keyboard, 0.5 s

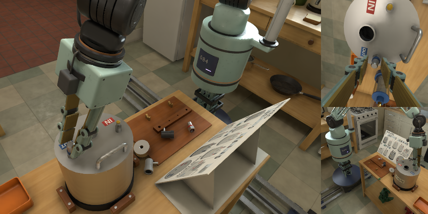R -167 461 347, -31 94 -12, 72 15 -68, 37. Camera 720, 6 69 72, 100 -9 0

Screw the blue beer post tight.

> a3 r1 s4 i3 e15 l17
